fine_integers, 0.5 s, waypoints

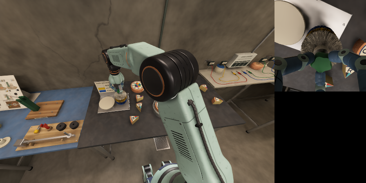R 512 261 159, 0 0 -100, -15 -99 0, 28, tips 0 -19 146, 20 12 145, -21 12 145. Base. Camera 51 199 628, 67 -10 -73, -15 -99 0
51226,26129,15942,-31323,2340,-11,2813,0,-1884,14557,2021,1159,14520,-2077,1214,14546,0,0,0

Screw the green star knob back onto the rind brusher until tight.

51318,25863,16168,-28553,13095,-4,1332,0,679,13075,-1354,-275,12320,1283,-537,12162,-12,-18,0
